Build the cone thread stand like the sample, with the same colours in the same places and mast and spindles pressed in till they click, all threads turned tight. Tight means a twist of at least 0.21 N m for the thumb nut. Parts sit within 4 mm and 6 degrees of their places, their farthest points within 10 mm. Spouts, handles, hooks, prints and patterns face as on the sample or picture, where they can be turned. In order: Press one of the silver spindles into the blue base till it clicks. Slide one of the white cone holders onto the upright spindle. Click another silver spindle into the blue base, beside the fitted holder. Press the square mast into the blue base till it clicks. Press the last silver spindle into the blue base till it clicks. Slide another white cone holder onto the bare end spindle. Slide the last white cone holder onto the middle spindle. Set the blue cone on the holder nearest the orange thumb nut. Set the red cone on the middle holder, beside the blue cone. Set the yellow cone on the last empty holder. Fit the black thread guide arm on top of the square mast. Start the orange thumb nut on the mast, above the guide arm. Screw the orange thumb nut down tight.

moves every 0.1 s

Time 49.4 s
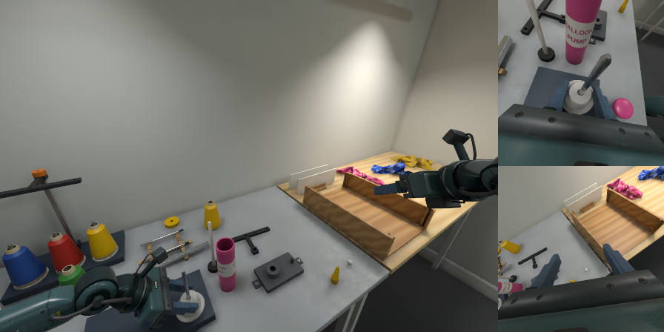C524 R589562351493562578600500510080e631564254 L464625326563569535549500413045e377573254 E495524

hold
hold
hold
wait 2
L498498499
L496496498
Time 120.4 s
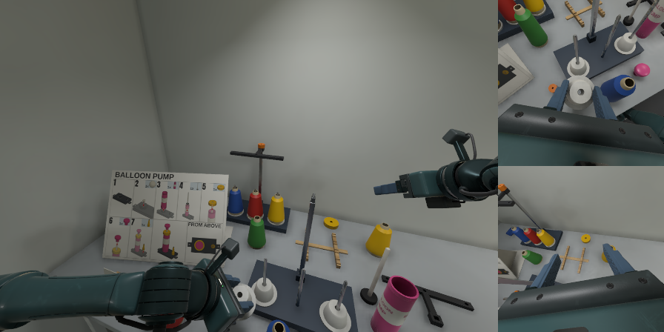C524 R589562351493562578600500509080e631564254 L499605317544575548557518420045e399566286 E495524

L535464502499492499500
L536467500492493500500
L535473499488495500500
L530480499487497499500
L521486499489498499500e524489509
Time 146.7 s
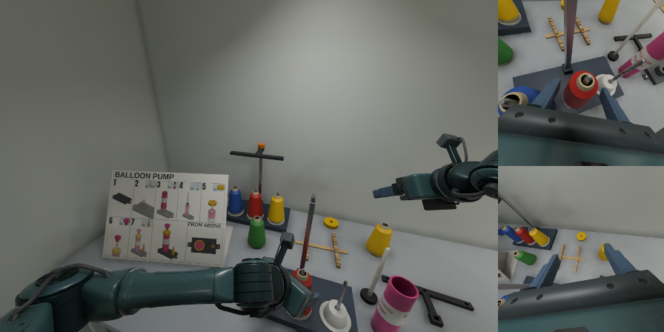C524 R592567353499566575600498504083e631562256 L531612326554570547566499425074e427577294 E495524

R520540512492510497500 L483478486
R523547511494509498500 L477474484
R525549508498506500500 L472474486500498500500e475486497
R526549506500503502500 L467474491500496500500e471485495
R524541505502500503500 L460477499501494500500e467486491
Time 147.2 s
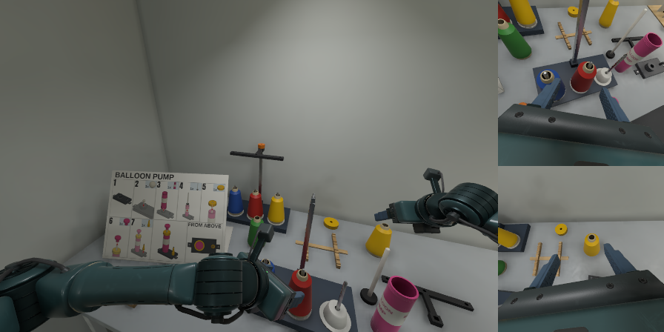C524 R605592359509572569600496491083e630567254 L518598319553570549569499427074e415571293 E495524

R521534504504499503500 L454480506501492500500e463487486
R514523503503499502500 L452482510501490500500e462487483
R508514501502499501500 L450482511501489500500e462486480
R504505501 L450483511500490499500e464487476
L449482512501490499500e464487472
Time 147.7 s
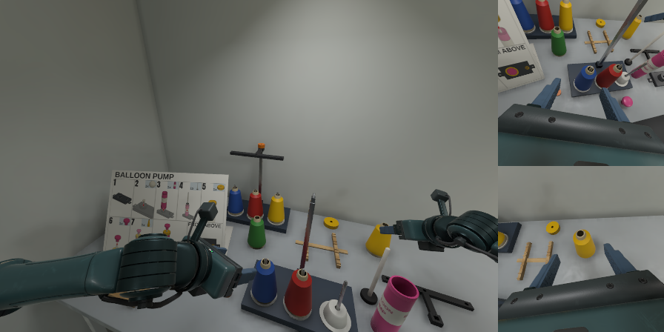C524 R611603360505569572600500493083e631568249 L491588323544569558580500440074e394564282 E495524

R500500500 L448482513501489500500e466485471
L448483513501489500500e469484469
L449483512501489500500
L450482512501490500500
L450482512501490500500
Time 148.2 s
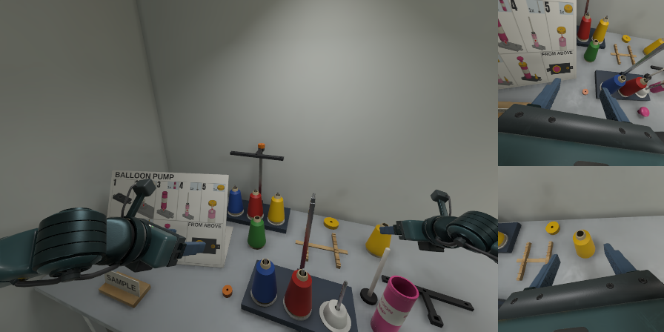C524 R611603360506569572600499493083e631568249 L463578330532567567590500457074e378556265 E495524

L448482512501489500500
L448483512501489499500
L449483512501489499500
L449483511501489500500
L449482511501490500500
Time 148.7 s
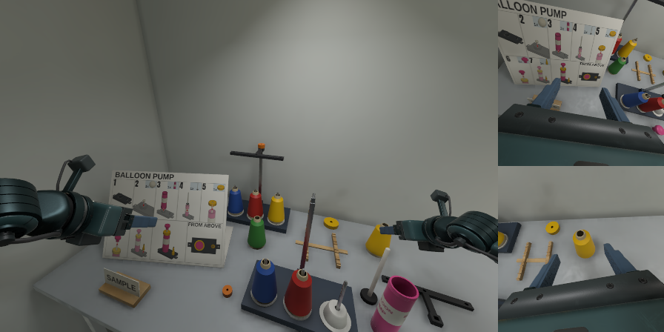C524 R611604360506569572600499493083e631568249 L435569335518566573597500476074e369550248 E495524

L454484510501491500500
L461487509501492500500
L473491506501494500500
L483494504501496500500
L492498502
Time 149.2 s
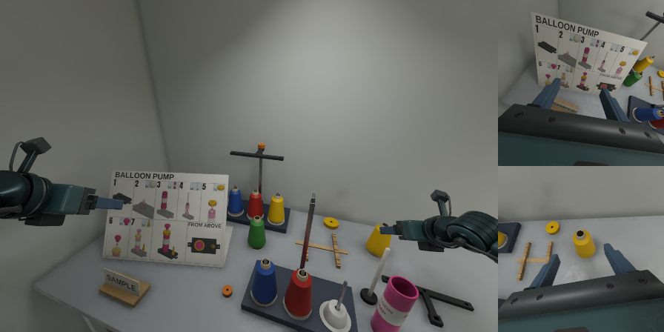C524 R611603360506569572600499493083e631568249 L417562339509564576599500488074e367548240 E495524

hold
hold
L500500500
R500500501
R501503503500500501500
R501507505
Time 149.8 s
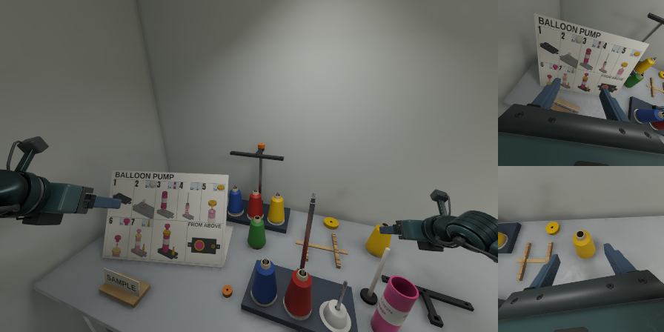C524 R612604360505569572600500493083e631569249 L416562339508564576599500489074e367548240 E495524

R502514510
R503518515
R503521518
R502521519
R502520519
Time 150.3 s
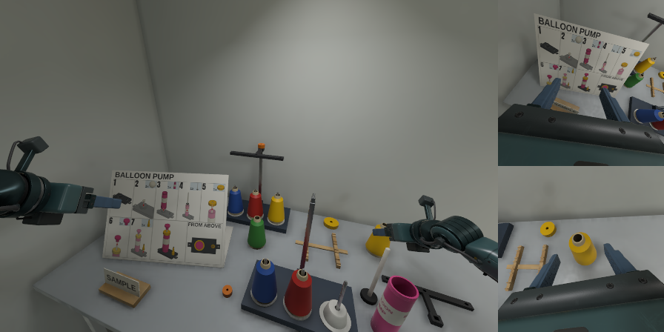C524 R613612367505570572600500493083e625578256 L416562339508564576599500489074e367548240 E495524

R502518518500500500500
R501516515
R501513512
R501508508
R501504505
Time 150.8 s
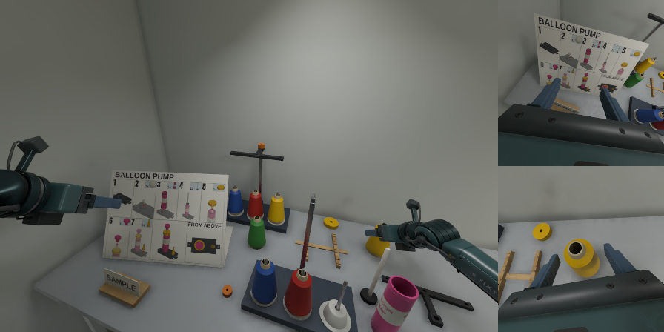C524 R613621376505570572600500493083e620584262 L416562339508564576599500489074e367548240 E495524

hold
hold
R500500500500500500460
R500500500500500500460
R500500500500500500460
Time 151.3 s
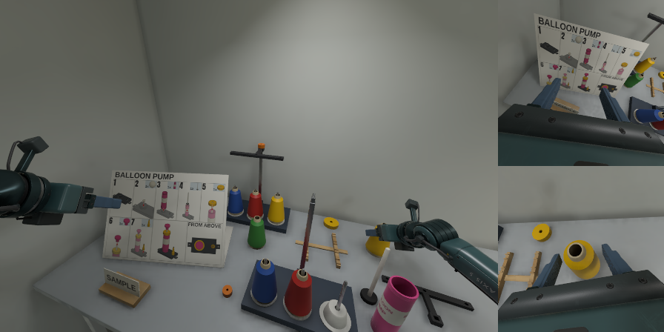C524 R613622377505569572600500493072e620584263 L416562339508564576599500489074e367548240 E495524

R500500500500500500460
R500500500500500500460
R500500500500500500460
R500500500500500500490
R500500500500500500490
R500500500500500500490
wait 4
R500497500
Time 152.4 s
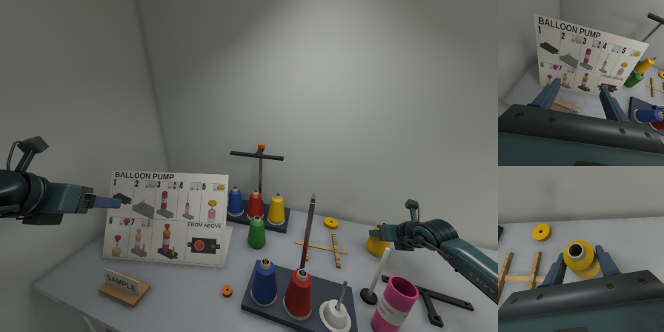C524 R613622377505569572600500493054e620584263 L416562339508564576599500489074e367548240 E495524

R500492499
R499484499
R496478499500498501500
R489474496500495501500
R482473492500492502500
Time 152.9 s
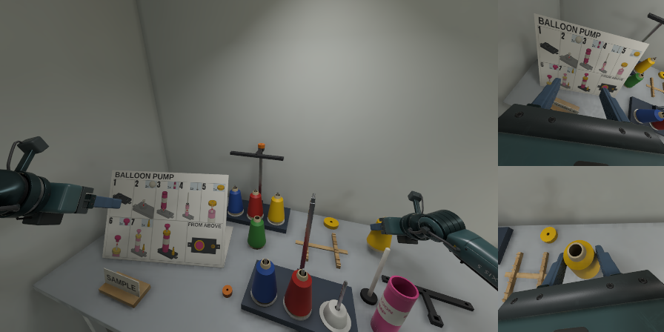C524 R611613376502570572600501496054e622580262 L416562339508564576599500489074e367548240 E495524

R476477489499490503500
R473482489499489503500
R478489491500491502500
R485494494500494501500
R493497497
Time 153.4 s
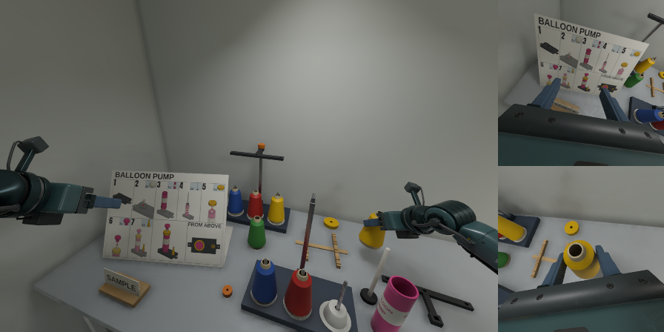C524 R600605370487570570599505513054e625576260 L416562339508564576599500489074e367548240 E495524

hold
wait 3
B500500499
B499500493
B499500482
B498500468
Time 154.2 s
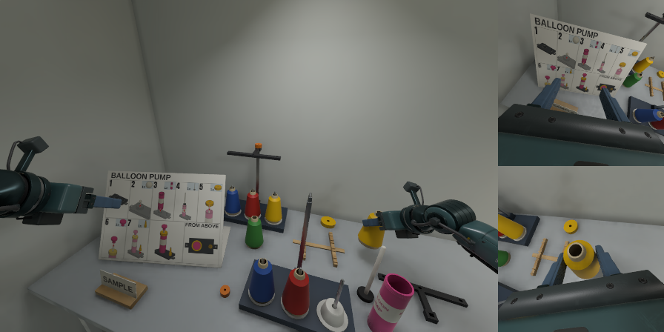C524 R599604370487570570599505513054e625576260 L416562339508564576599500489074e368548240 E495524

B497500456
B495501445
B495501437
B494501430
B494501427
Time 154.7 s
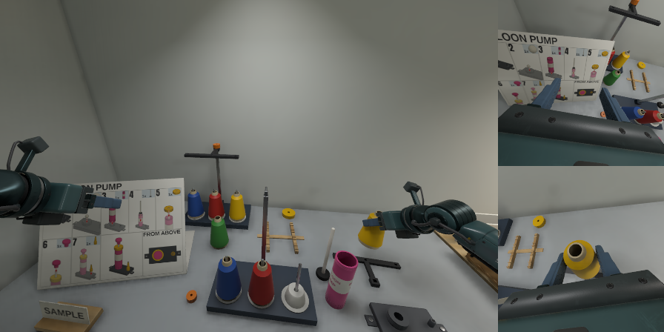C524 R599604370487570570599505513054e625576260 L416562339508564576599500489074e368548240 E495524

B494501425
B495501426
B495500428
B495500436
B495501443
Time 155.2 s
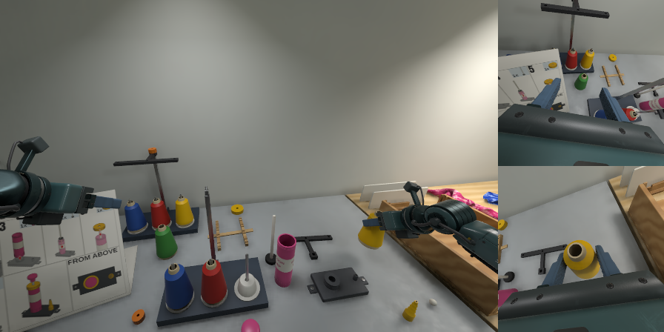C524 R599604370487570570599505513054e625576260 L416562339508564576599500489074e367548240 E495524

B496501453
B498500465
R500500500 B499500476
B499500490
hold
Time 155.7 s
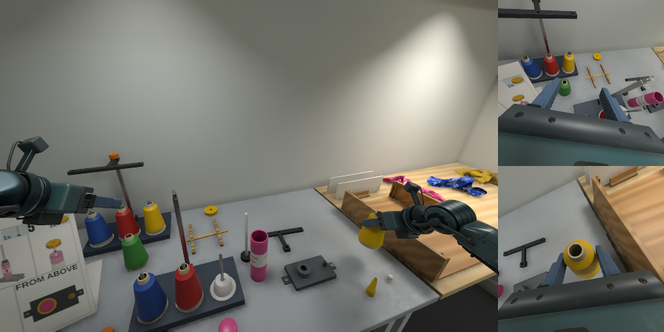C524 R599604370487570570599505513054e625576260 L416562339508564576599500489074e367548240 E495524

hold
hold
hold
hold
R495498497500498500500
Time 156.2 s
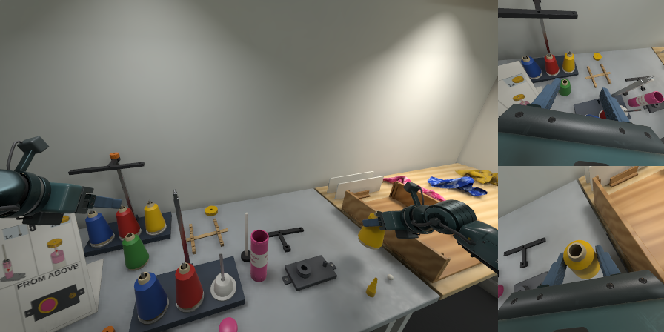C524 R599604370487570570599505513054e625576260 L416562339508564576599500489074e367548240 E495524

R489496494500496501500
R480492490500493501500
R471488486500489501500
R463485481499486501500
R456483478499485501500
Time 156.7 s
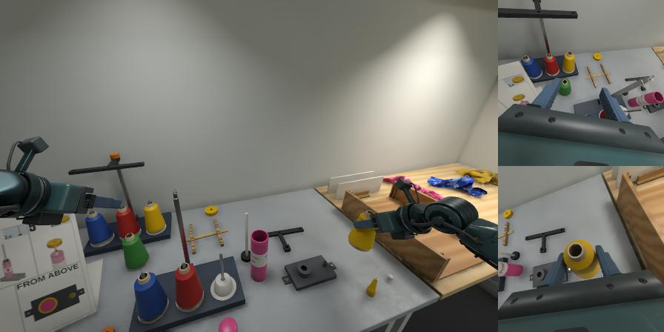C524 R584599362473570566595507531054e627573258 L416562339508564576599500489074e367548240 E495524

R452483477499485501500
R451483477499485501500
R452484477500487500500
R453485478500488500500
R453486478500489500500
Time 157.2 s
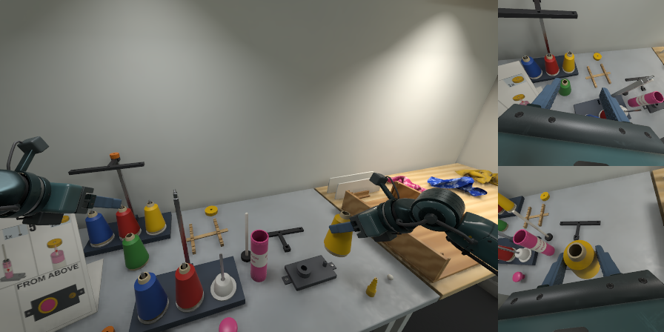C524 R558590350457571556584508553054e626574261 L416562339508564576599500489074e367548240 E495524

R452486478501490499500
R451487478501491499500
R451487478501491499500
R452488479501492499500
R454489480501494499500
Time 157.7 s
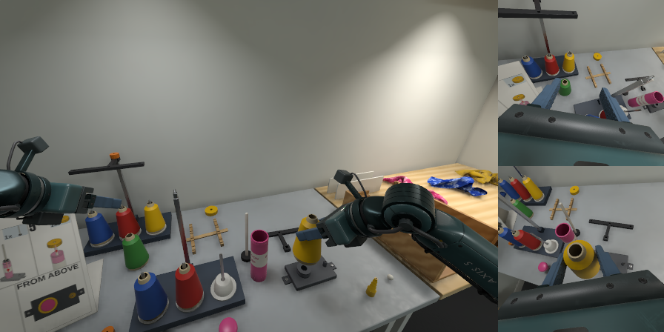C524 R532583338451571551575505566054e617579273 L416562339508564576599500489074e367548240 E495524

R452488480501495500500
R452489480501495500500
R450489480502495499500
R452490481502496499500
R458491483502496500500
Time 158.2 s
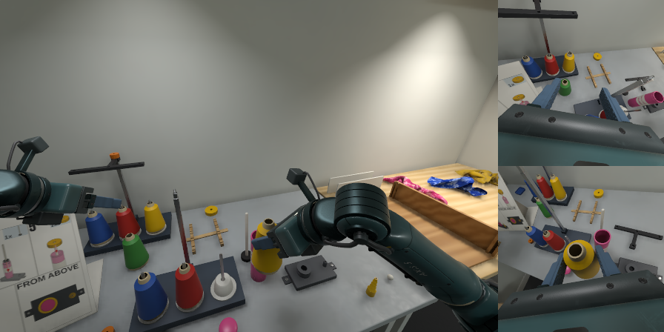C524 R506577327448570549569501572054e597583292 L416562339508564576599500489074e368548240 E495524

R466493486501497500500
R477495491
R486497495501499500500
R493498497
R497499499
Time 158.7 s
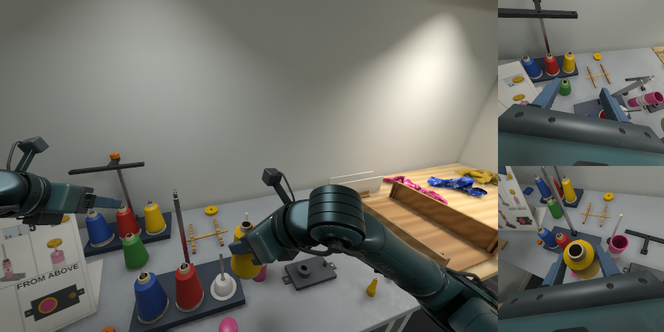C524 R497575323446569549567500574054e586583298 L416562339508564576599500489074e367548240 E495524

hold
hold
hold
R496500503
R491501508
R482502515499500499500
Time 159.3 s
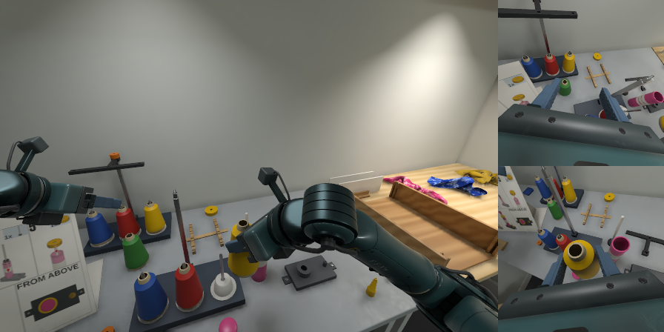C524 R495575325447569549567500574054e584583299 L416562339508564576599500489074e367548240 E495524

R475503521
R473505523
R476509521
R481516516
R487524511
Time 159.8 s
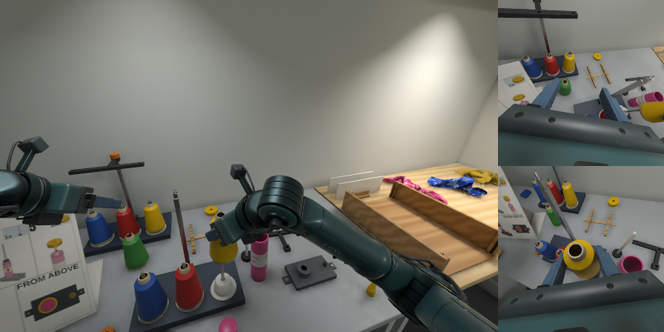C524 R482580336447570548567500574054e574583303 L416562339508564576599500489074e367548240 E495524

R494531506500500500500
R498536502
R500539501
R501537500
R502534500
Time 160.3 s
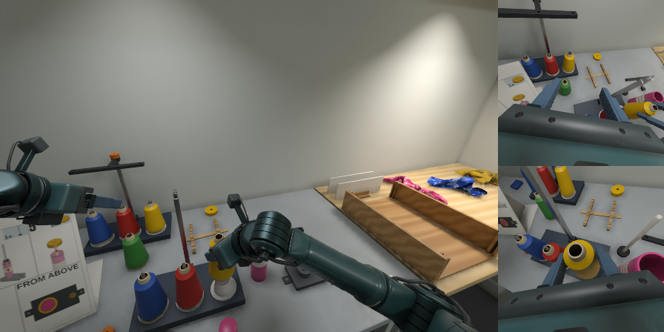C524 R480599337447570548567500574054e577591296 L416562339508564576599500489074e367548240 E495524

R501529499
R501524499
R501520500
R501516500
R500513500
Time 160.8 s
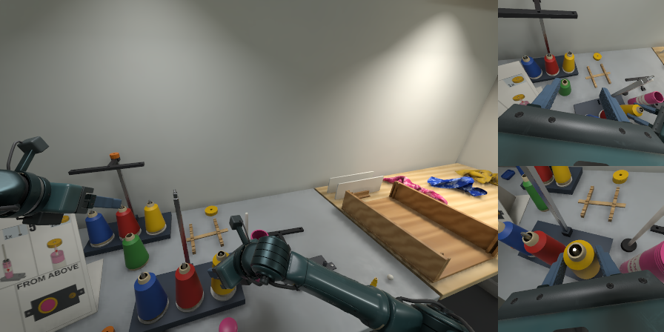C524 R481612337447570548567500574054e579596291 L416562339508564576599500489074e367548240 E495524

R500509500
R500505500
hold
hold
hold
R500503500499500499521
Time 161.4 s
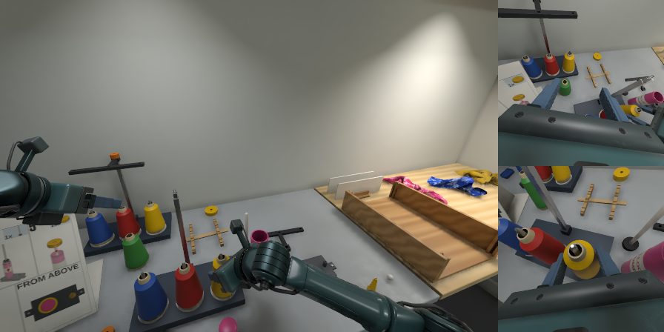C524 R481614337447570548567500574054e579597290 L416562339508564576599500489074e367548240 E495524

hold
R500502500
hold
hold
hold
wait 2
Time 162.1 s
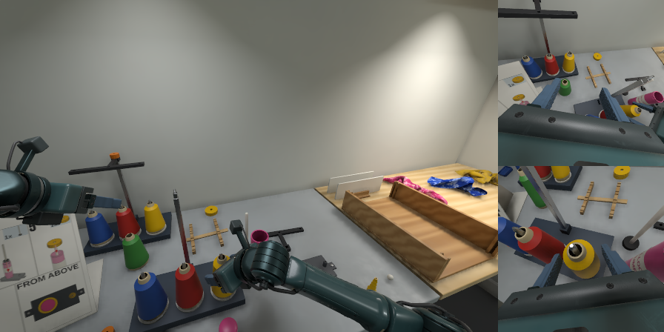C524 R481615337447571547567500574075e579597290 L416562339508564576599500489074e367548240 E495524

R501498499 L501501500500505501472
R503495497 L501504500499510502500
R507491494 L501509499498517504500
R511487490 L501513499498521505500
R515481487 L500513499499519504500
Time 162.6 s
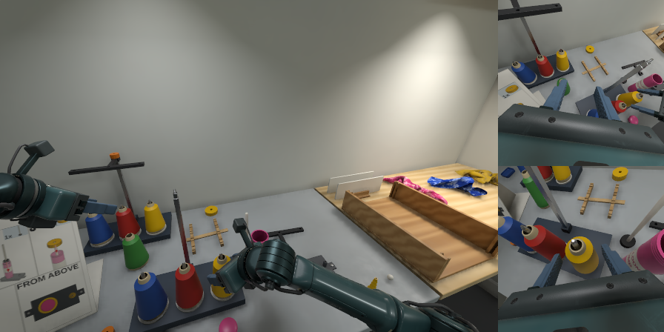C524 R484611334447570548567500574075e582596290 L416566339522567571594505466047e367548238 E495524

R516477484 L500510499499513503500
R516478485 L500505499499507501500
R515480486
R511485490 L500500500500500500500
R507491493500500500500
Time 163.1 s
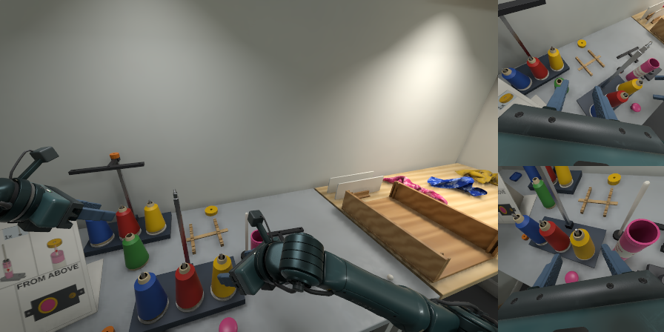C524 R492600327447570548567500574075e588593290 L416568339529568567589506454046e367548237 E495524

R503496497
R501499499
hold
hold
R500498500 L500498500
R500492500e499494499 L500492500e500492500
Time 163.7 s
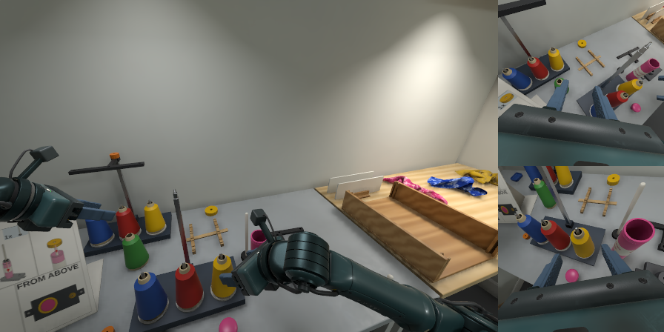C524 R493599326447570548567500574075e589592290 L416568339529568567589506455046e367548237 E495524

R500484500e499485499 L500484500e500483500
R500478500e499479500 L500478500e500478500
R500474500e498477502 L500473500e500478501
R499475500e498478502 L500475500e500479501
R500478500e500478501 L500478500e500479500
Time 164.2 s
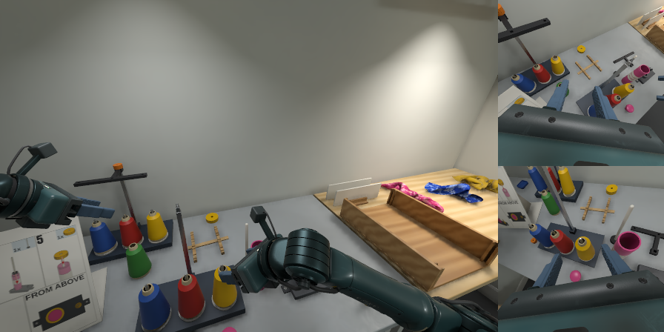C524 R493597326447570548567500574075e588593290 L416567339529568567589506455046e367549237 E495524

R500480500e501479500 L500481500e500479500
R500481500e500480499 L500481500e500480499
R500482500e500480498 L500482500e500479499
R500486500e502482497 L500486500e500480498
R500493500e501490498 L500493500e500488499
